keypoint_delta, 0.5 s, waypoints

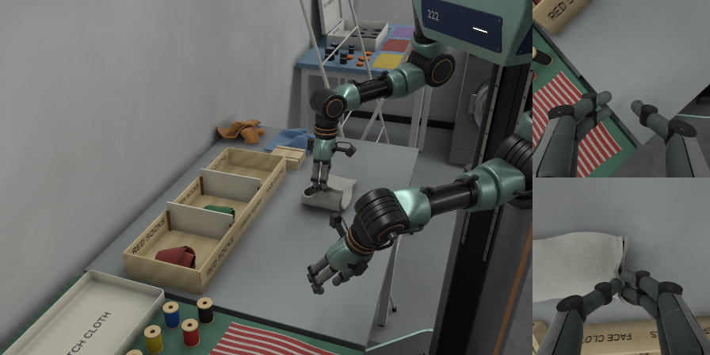R 144 717 1208, -2 100 -3, -35 -4 -94, 0, tips 0 -7 143, 12 7 145, -12 8 145. L 116 693 791, -29 90 33, 90 15 40, 25, tips 0 22 146, 12 -21 147, -12 -21 147. Base. Camera 800, -1 50 87, 100 1 0

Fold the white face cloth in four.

R516484545493499475490493467t500503499i500497499m500498499 L500500500504501502495499498t500499500i500500500m500500500 B500500500
